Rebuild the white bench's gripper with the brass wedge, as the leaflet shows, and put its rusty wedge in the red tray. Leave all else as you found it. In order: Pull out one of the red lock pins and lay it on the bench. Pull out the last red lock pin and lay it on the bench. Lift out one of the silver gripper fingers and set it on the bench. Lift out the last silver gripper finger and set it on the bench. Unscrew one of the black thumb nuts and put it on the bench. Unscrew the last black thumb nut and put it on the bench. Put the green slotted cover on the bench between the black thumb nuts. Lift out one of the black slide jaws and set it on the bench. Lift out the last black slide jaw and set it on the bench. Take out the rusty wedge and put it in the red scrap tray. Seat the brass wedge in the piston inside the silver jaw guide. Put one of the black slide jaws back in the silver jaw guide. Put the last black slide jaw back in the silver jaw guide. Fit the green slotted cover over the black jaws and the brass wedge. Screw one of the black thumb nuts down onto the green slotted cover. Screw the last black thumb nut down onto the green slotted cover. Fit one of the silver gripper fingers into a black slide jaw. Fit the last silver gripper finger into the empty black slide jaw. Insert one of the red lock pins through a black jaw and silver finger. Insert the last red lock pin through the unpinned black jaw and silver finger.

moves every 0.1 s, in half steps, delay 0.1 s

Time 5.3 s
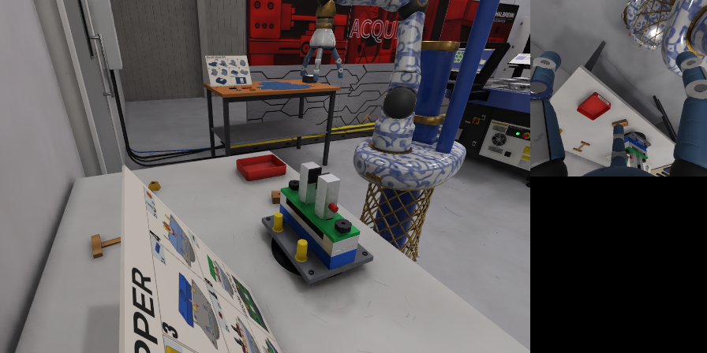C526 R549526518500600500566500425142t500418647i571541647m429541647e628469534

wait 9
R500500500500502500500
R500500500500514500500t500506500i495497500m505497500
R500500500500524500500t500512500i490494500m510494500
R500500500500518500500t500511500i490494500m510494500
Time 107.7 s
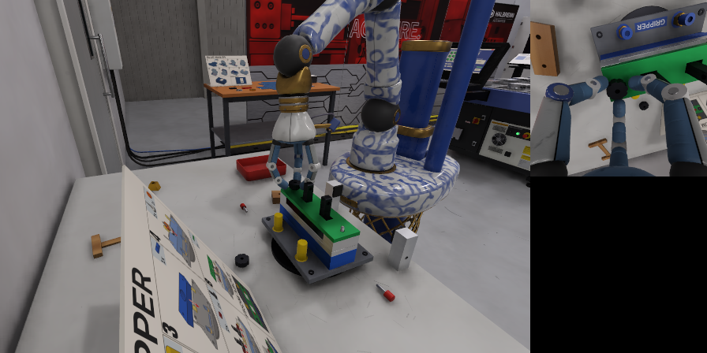C526 R516567382507599485454490412031t500476647i520511646m480512647e566470441

R500500500507608484500
R499500498509608483500i501501501
R500500500509608483500
R500500500507608484500
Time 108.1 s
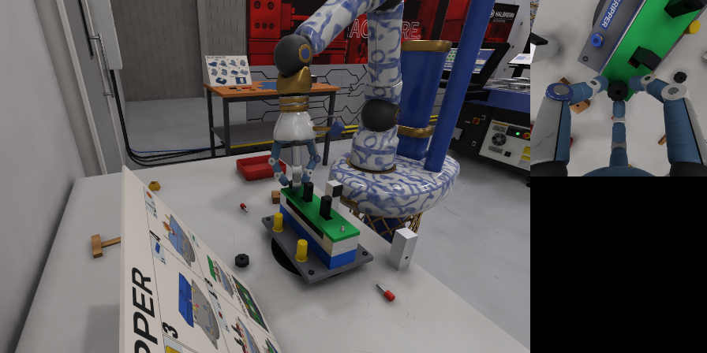C526 R516567382507599485408501461031t500476647i520512646m480512647e567470440

R500498500507608484500
R500498500507608484500
R500500500507608484500
R500500500507610484500
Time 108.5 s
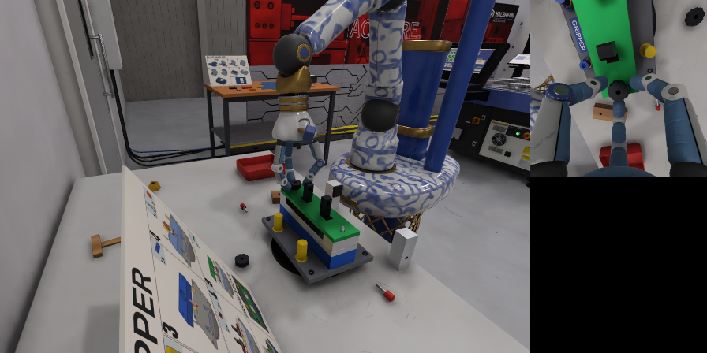C526 R516567382507599485409512538032t500476647i521512647m480512647e568470438

R500500500507608484500
R500500500507608484500
R501500502507608484500
R501500502507608484500
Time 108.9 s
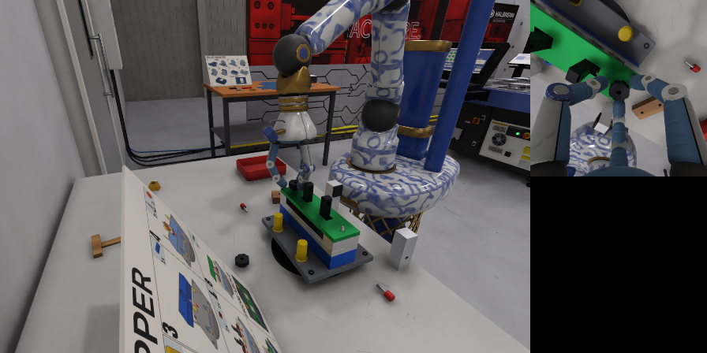C526 R516567382507599485465517592032t500476647i521512647m480512647e569470436

R500500500507608484500t500503500i497498499m502498500
R500500500507608484500t500505500i495497499m504497500e513504483
R500498500507600484500t500505500i495497500
R500498500506564490500t500505500i496498500m504497500
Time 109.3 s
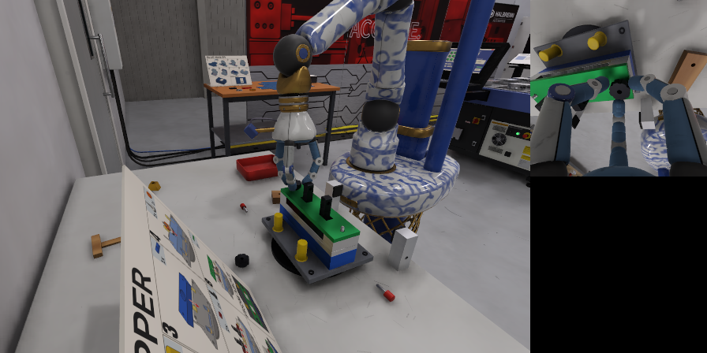C526 R516567382507599485543511589027t500479647i519511647m481511647e572471434

Rt500499500i499501500m504497500
R500500500500504500500t500502499i496499498m503498499
Rt500506497i492497496m507496496
Rt500506498i493497497m505497497
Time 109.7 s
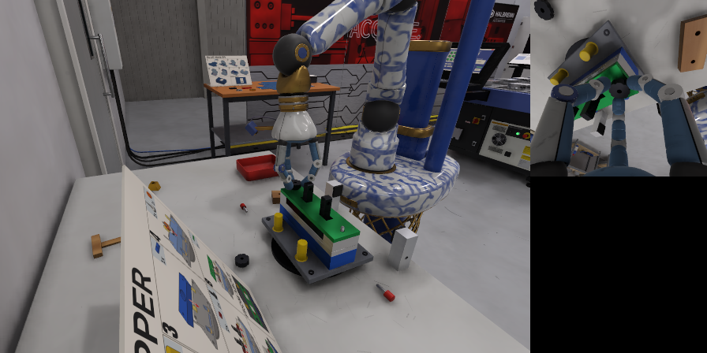C526 R516567382507599485567506574024t500480647i519510647m483510647e572471433

R500500500501492502500
R500500500497456506500t500504499
R500500500494416513500
R500500500493394516500t500504498m506497497
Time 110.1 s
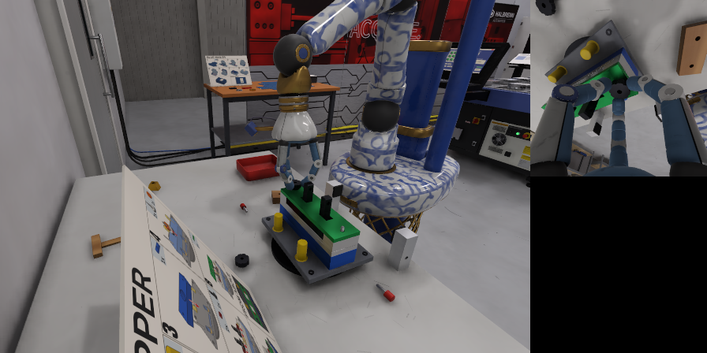C526 R516567382507599485550510586023t500481647i518510647m483509647e572471434

R502500499493390516500t500505498i494495498m507497497
R500500500493390516500i494495497m508497497
R500500500491390517500t500506498i493494497
R500500500491390517500
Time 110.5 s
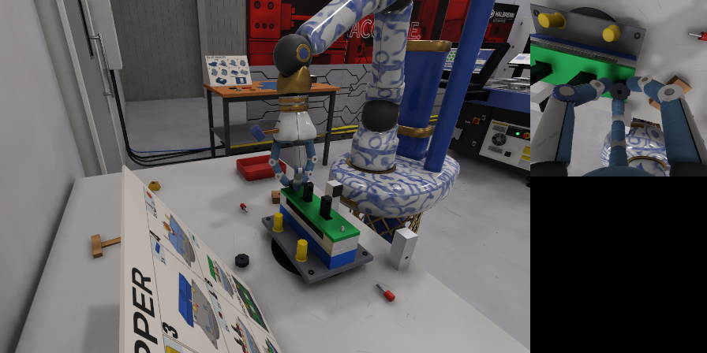C526 R516567382507599485472516595023t500481647i517510647m483509646e570471436

R500500500493390516500
R499500498493390516500t500506497m508498497
R497500499491390517500
R497502499491390517500
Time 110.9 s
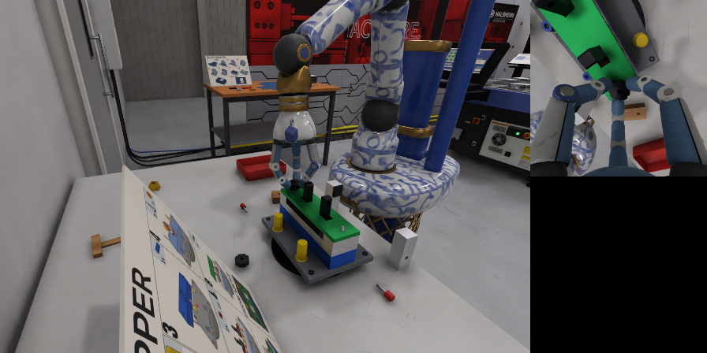C526 R516567382507599486416514553022t500482647i517509647m483509646e569470437

R499502498491390517500
R499502498491390517500
R499502498491390517500
R499502498493390516500
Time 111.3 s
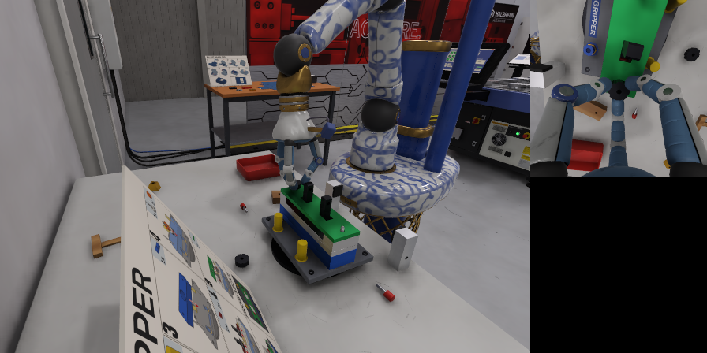C526 R516567383507599485406501466022t500481647i517508647m483509646e567470440

R498502497493390516500
R498502497491390517500
R498502497491390517500
R499502498491390517500i494498497m509499497
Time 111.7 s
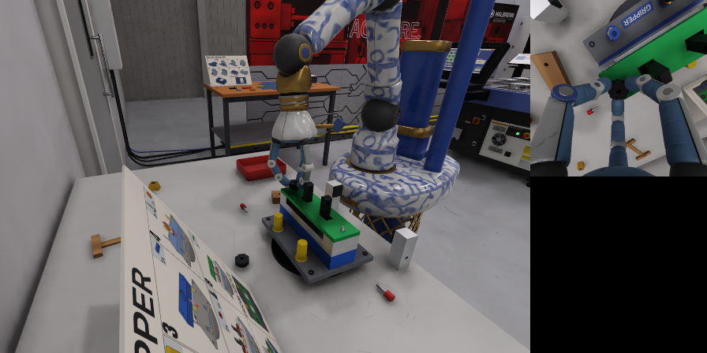C526 R516567383507599485451491414022t500481646i517507647m483509646e566470441

R498502497493392516500
R500502496493392516500
R500502496491390517500
R500502496491390517500i493499497m508496497
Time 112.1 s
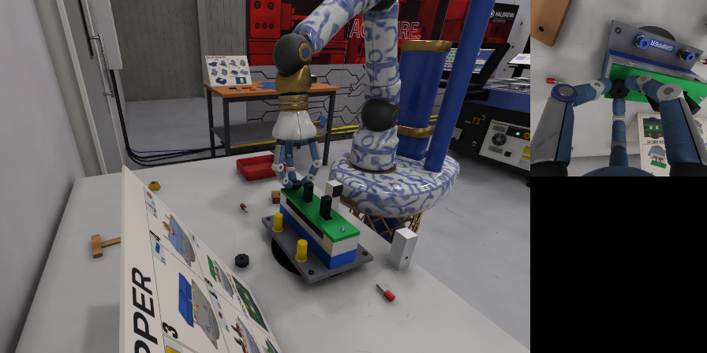C526 R516567383507599486538484409022t500481646i518507646m484510646e564470443

R501502497491390517500
R501504497493390516500
R502504496493390516500
R502504496491390517500
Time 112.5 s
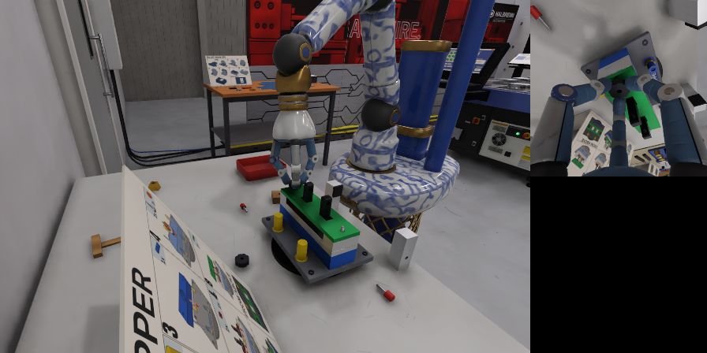C526 R516567383507599485593488466022t500481646i517508646m484510646e562470445

R502502496491394517500e498500501
R502502496494408513500
R502504496494424510500
R502504499494434510500i494499499m506496497e490502510
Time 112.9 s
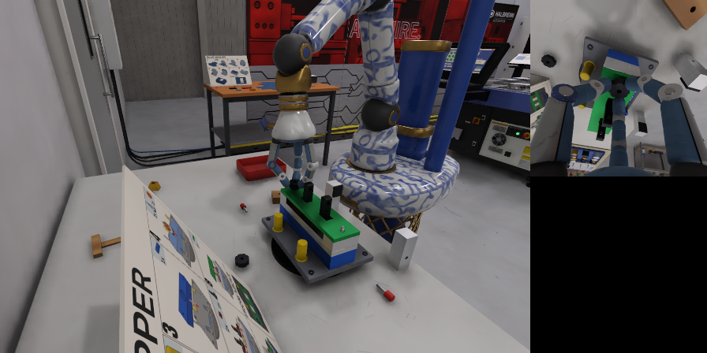C526 R516567383507599485596498529022t500481646i517508646m484510646e562470445

R502502499497454506500t500503499i497499499m503498498e486502515
Rt500499500i500499500m501500500
R501502497501526497500i501500500m500501500
R502502499504572491500t500498500i502501500m499501500
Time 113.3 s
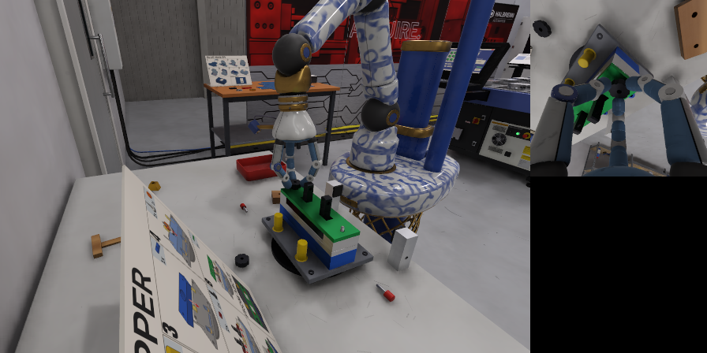C526 R516567383507599485581503559023t500480647i518509646m483510646e559471447

R502500499507600484500t500498500m498501500
R502500499506610483500t500497500i501502500m497501500
R500500500507610484500m498501500
R500500500509610483500
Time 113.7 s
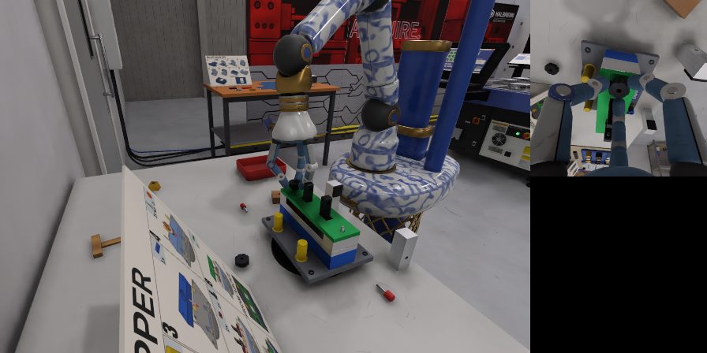C526 R516567382507599485600493499028t500478647i520510646m481511647e561470446

R499498498508610482500i499500500m499501500
R500500500506610483500i500501500
R500500500507608484500m499500500
R500500500509608483500i500501500
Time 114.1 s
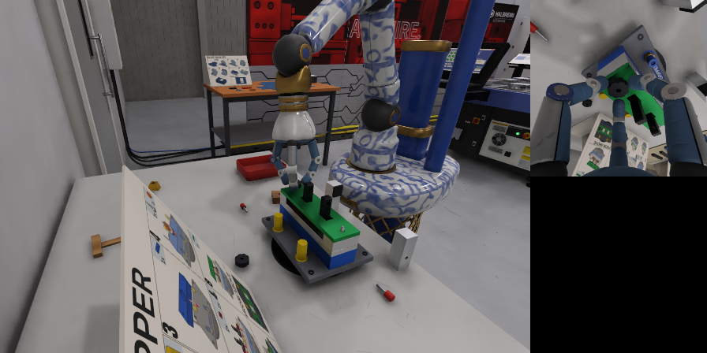C526 R516567382507599485567484428030t500477647i520510646m480512647e563470444

R500500500509608483500
R500500500507610484500i500501500
R500498500507610484500
R500500500506610483500
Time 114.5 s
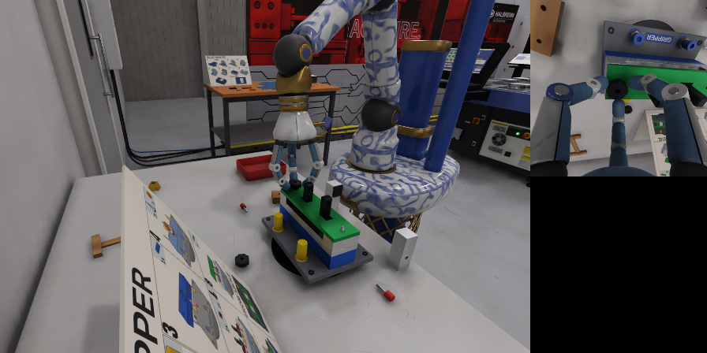C526 R516567382507599485494486401031t500477647i520511646m479512647e564470443

R500500500506608483500
R500500500509610483500
R500500500509610483500i501501501
R500500500507610484500
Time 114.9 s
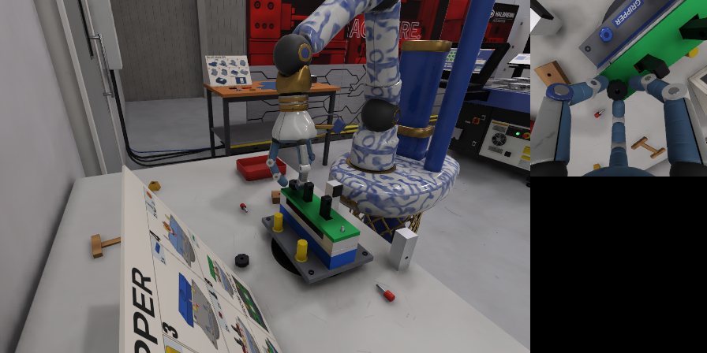C526 R516567382507599485423496436031t500477647i520512646m479512647e565470441

R501500502507610484500
R501500502507610484500
R500500500507608484500
R500498500507608484500
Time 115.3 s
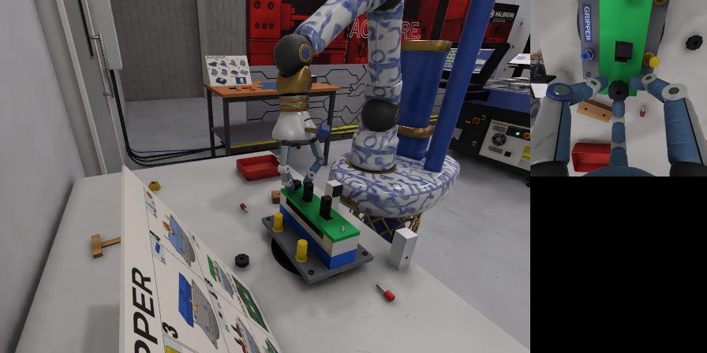C526 R516567382507599485401508511032t500477647i521512647m479512647e567470440

R500498500506610483500
R500500500506610483500
R500500500507610484500
R500500500509610483500
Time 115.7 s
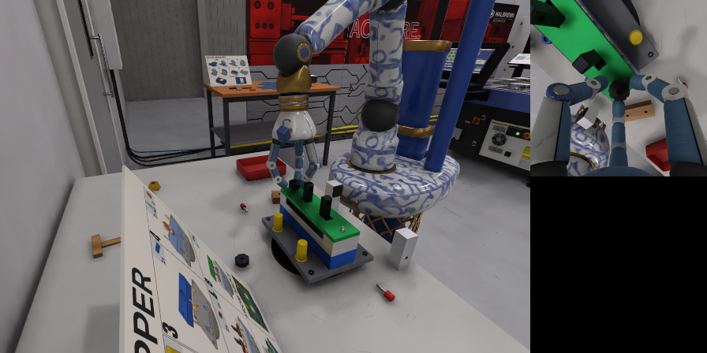C526 R516567382507599485449517584032t500477647i521512647m479512647e569470438

R500500500507608484500
R500500500507610484500t500501500i499499500m501500500
R500498500507610484500t500505500i495497500m504498500
R500498500509608483500
